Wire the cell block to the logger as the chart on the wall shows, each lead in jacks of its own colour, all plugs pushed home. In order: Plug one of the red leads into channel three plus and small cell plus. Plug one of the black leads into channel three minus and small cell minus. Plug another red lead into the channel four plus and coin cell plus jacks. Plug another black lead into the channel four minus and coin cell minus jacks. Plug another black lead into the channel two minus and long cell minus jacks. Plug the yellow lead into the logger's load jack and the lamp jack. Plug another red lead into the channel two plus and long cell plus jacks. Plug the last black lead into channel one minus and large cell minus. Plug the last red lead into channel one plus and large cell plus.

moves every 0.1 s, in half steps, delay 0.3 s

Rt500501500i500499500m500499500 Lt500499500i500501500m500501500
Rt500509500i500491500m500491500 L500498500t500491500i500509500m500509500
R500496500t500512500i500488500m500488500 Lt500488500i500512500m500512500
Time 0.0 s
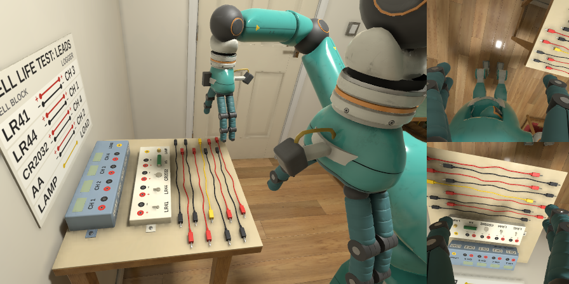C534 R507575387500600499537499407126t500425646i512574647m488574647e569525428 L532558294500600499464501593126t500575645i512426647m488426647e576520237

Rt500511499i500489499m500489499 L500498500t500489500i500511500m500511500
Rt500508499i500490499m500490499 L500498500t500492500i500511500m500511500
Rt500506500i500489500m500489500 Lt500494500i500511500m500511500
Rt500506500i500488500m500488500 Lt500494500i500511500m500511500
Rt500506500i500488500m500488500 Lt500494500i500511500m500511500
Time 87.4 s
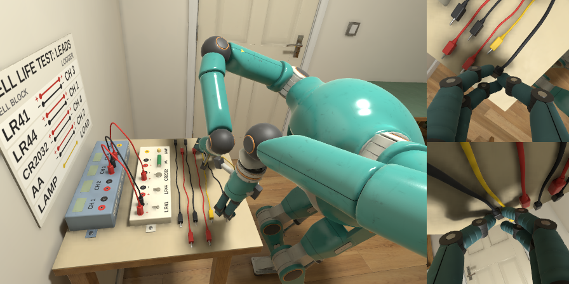C534 R504628428486566574406467511006t500489646i512513647m488510647e504544443 L519617348486598514567499574000t500508645i512487647m488500643e565542278

Rt500504499i500495499m500496498
Rt500517492i500485494m500488493
Rt500527484i500477489m500481488
Rt500528481i500473486m500479487
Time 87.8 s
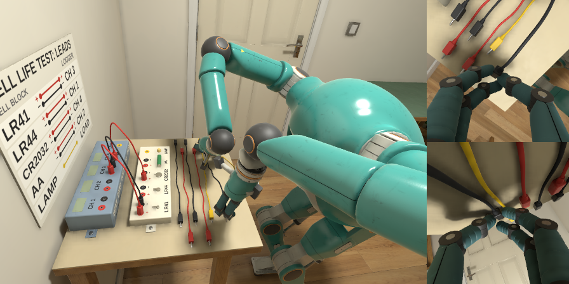C534 R504628428486566574406467511003t500489645i512513647m488504647e504544443 L518617348486598514567499574000t500508645i512487647m488500643e565542278

Rt500526483m500482489
hold
hold
hold
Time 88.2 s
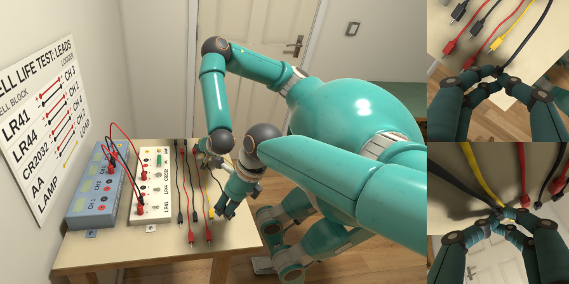C534 R504628428486565574406467511000t500494643i512513647m488497643e504544443 L518617348486598514567499574000t500508645i512487647m488500643e565542278

hold
R500498500
R501484497
R495472496495502499500 L496496505503496501500
R486462497486506504500t500521488i500477490m500487493 L489490516505486504500
R473460498475512508500t500515492i500481492m500492495 L478486529507476508500
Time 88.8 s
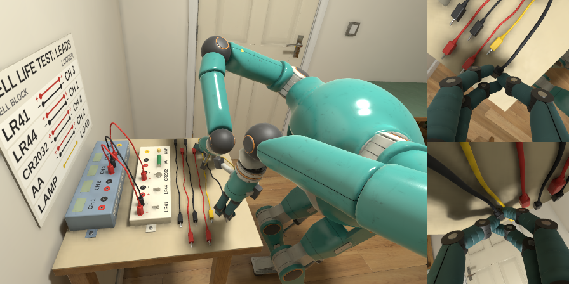C534 R504627428486566574406467511000t500494643i512513647m488497643e504544443 L518617348486598514567499574000t500508645i512487647m488500643e565542278

R460462496464516510500t500510496i500486495m500496498e510460571 L470482539509470511500
R453466495458518511500 L467480543511466514500
R453466495456520512500 L467480546511464514500
R454468497456520512500 L467480546511464514500
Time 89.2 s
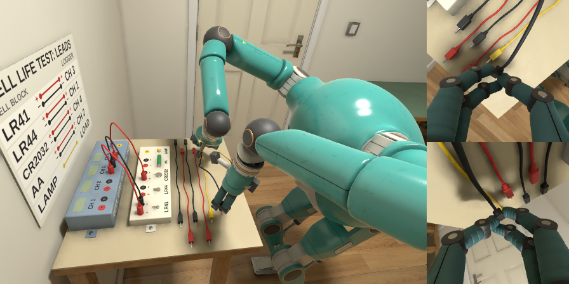C534 R499620427488575565409466522000t500494643i512514647m488498644e505538451 L515615352481597516557498582000t500508645i512487647m488500643e563541279

R453468495456518512500 L464478545513464513500
R455470494456518512500 L467480546512464512500e464478538
R455470494454520513500 L467480546510464513500
R454470497454520513500 L463484548511464514500
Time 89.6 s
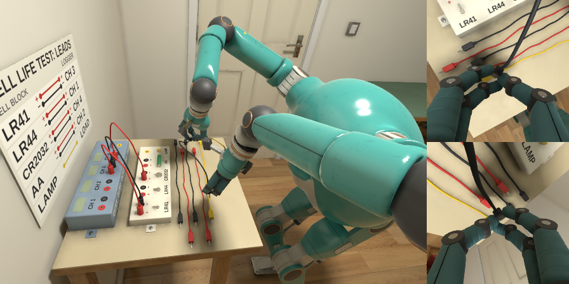C534 R489613425488592538417470546000t500493644i512514647m488498644e508533469 L507610362466593516533496594000t500508645i512487647m488500643e555538285

R454472497456518512500 L460492550513464513500
R449478493456518512500e520510558 L459498552513464513500
R440482489456520512500 L457500553511462514500
R432486487456520512500t500514493i500485494m500493496 L457502556510462513500e449498579
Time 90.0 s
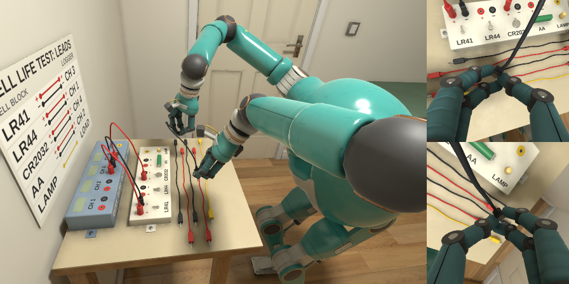C534 R480607424483598511426480565000t500493644i512514647m488498644e512533486 L500606371454588513511491599000t500508645i512487647m488500643e546534294

R427492487456518512500 L457504556510464513500e454500583
R426492489455518515500t500517491i500482493m500490495 L457504553511466514500e459506580
R426490486455520515500t500519489i500479491m500488494 L457504553513466513500e464510580
R432496480461518512500t500522486i500477489m500486491 L466504541508472509500
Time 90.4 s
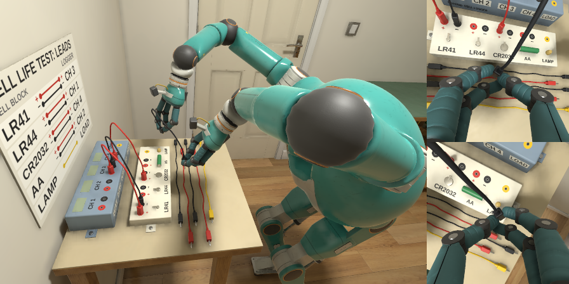C534 R464602420472594478440501580000t500493644i512514647m488498644e515537497 L489606385442581504481481596000t500508645i512488647m488500643e535534310

R436506471467514511500t500524484i500474487m500484490 L481500523504484507500
R451514464476508507500t500526482i500472486m500482489 L492500510502494503500t500490496i500519491
R472516465 L497500502501498502500
R490514476t500523485i500473487m500485491 L500500500
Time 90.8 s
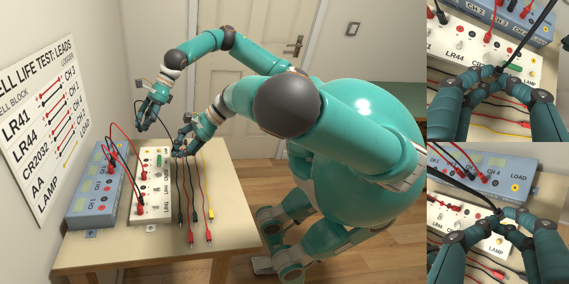C534 R448600416459580456450522584000t500494643i512514647m488497643e515543502 L480607394435576495462473588000t500508645i512488647m488500643e527535327

R497508488t500518490i500478490m500489494
Rt500512494i500482493m500494497
Rt500509496i500485494m500496498
R501500502t500510495
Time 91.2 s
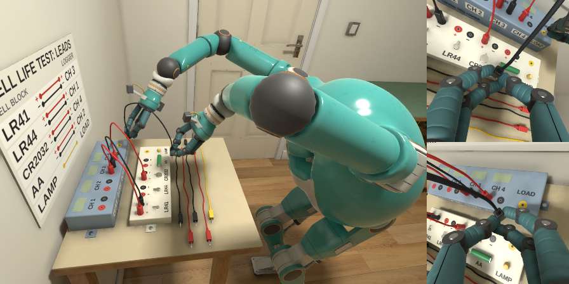C534 R442603409457575451452527583000t500495643i512514647m488496643e511547498 L480607395434575495460472587000t500508645i512488647m488500643e526536329

R497500499
R489504490502502503500
R480508479503502505500e488494472
R471512471502500508500
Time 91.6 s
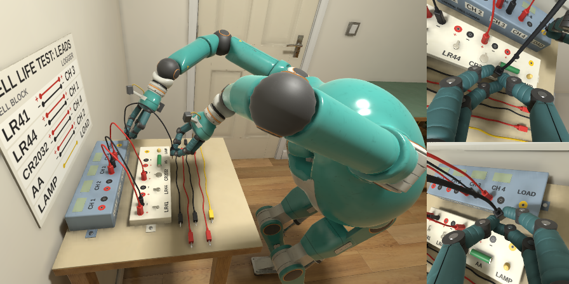C534 R442603409457575451452527583000t500494644i512514648m488498644e511547498 L480607395434575495460472587000t500508645i512488647m488500643e526536329

R467514468503500510500
R477516477504500507500
R487516487
R494516494
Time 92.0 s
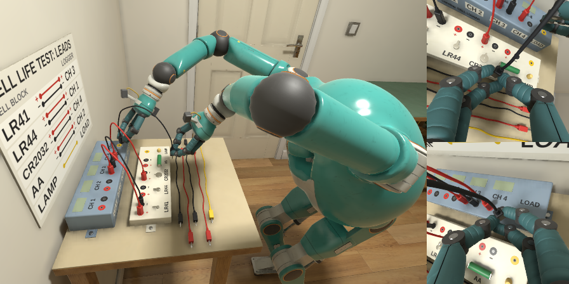C534 R438605405454575452451524584000t500494644i512514648m488498644e508547492 L480607395434575495460472587000t500508645i512488647m488500643e526536329

R499518498
R500518500
R500516500t500512494m500494497
R502512499
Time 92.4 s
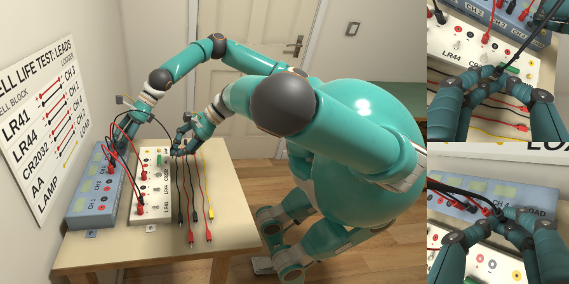C534 R434609402451574453451521584000t500494644i512514648m488498644e506549488 L480607395434575495460472587000t500508645i512488647m488500643e526536329

R500510500t500515492i500482493m500491495
R500510500t500518490i500480491m500489494
Rt500521488i500477490m500487493
Rt500523485i500475488m500485491
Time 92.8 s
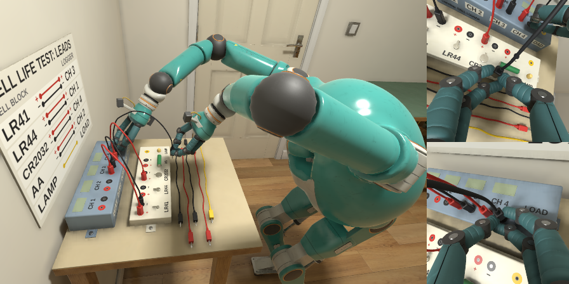C534 R435611401451574453451521584000t500494644i512514647m488498644e505550487 L480607395434575495461472587000t500508645i512488647m488500643e526536329

Rt500525483i500472486m500483489
Rt500526482i500471485m500483488
R500514500m500483489
R500520500t500525483
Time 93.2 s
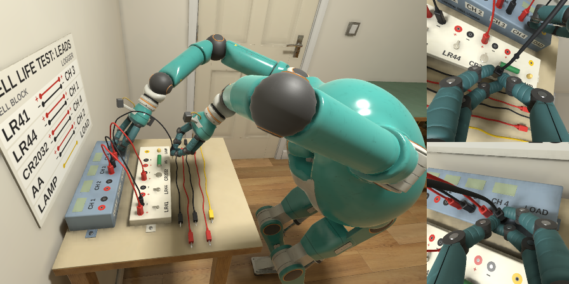C534 R434611401451573453451521584000t500495643i512514647m488497644e505550487 L480607395434575495460472587000t500508645i512488647m488500643e526536329

R500524500
R501530502
R501532502
R501532502
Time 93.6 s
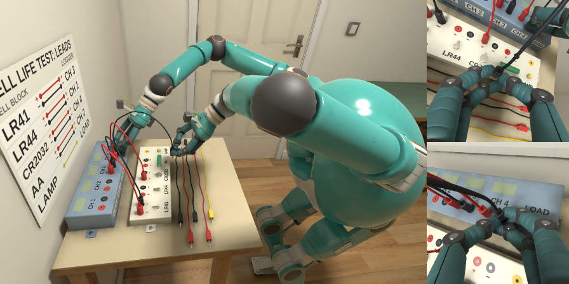C534 R434612401451573453450521584000t500496642i512514647m488496643e505550487 L480607395434575495460472587000t500508645i512488647m488500643e526536329

hold
hold
hold
R501518502t500519489i500477490m500488493
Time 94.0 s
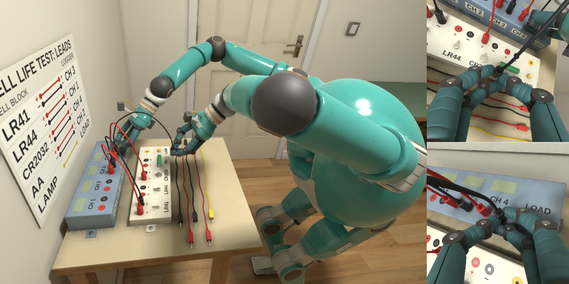C534 R434613401450573453450521584000t500496642i512514647m488496643e505551487 L480607395434575495461472587000t500508645i512488647m488500643e526536329

R501510502t500507497i500492498m500496498
R501504502t500499500i500501500m500501500
R500500500t500498500i500502500m500502500
R500498500t500498499i500503499m500502499
R501496502t500497500i500503500m500503500 L498500501500498500500
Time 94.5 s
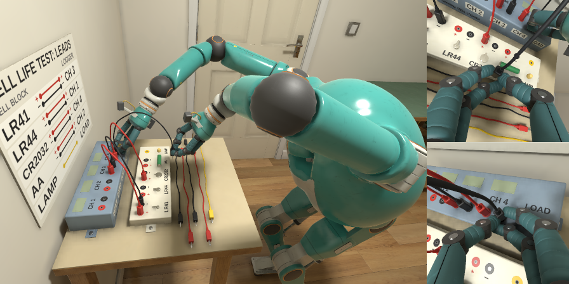C534 R434613401451573453450521584000t500495643i512515648m488496643e505551487 L480607395434575495460472587000t500508645i512488647m488500643e526536329

R505488504t500495501i500503499m500513502 L492500507500488500500
R511476510t500493502i500501499m500515503 L487500513500474500500
R517460518t500494502i500498499m500513503e518472522 L479502520500462500500
R525446527t500494502m500509502 L474504523500454500500
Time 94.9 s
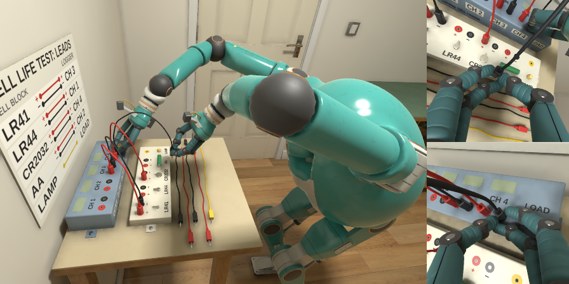C534 R435613402451574454451521585000t500492643i512519648m488499643e505551487 L479607395435575494459472587000t500508645i512488647m488500643e526536329

R537444546 L471508517500458500500
R548452565502498499500 L468514510500466500500
R564468571511486496500 L467522496500480500500
R579486569518474491500t500499500m500501500 L470526488
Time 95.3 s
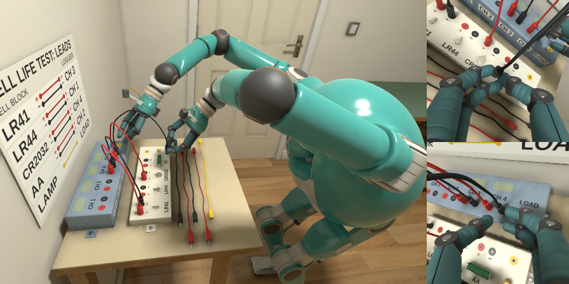C534 R438605405451574453451521585014t500485645i512518647m488514646e509546492 L475607398438575477438472573000t500508645i512488647m488500643e524538342

R586496563523466488500 L479518489
R587500560527460486500e539494542 L492506495
R576504553529458485500e527494526 L499502498
R562506545529460485500e514496512
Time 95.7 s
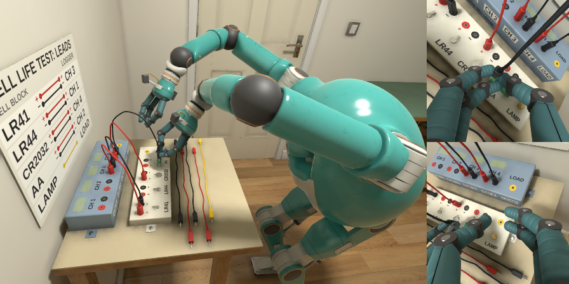C534 R455597422460580455441515579018t500482645i512517647m488516647e519543508 L468612398443576467427472562000t500508645i512488647m488500643e521543349

R550510540529460485500e504498502
R540512536529458485500e496494493
R537514534529458485500
R536512532527460486500
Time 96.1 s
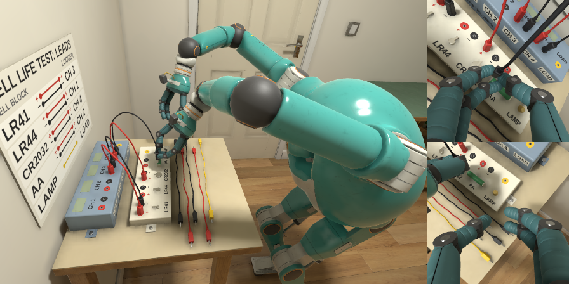C534 R469598432478590462423507563018t500482645i512517647m488517647e526542515 L467612397443575468427472563000t500508645i512488647m488500643e521544348

R530510526523468488500
R523508519518476491500
R512504509
R504502502503496498500
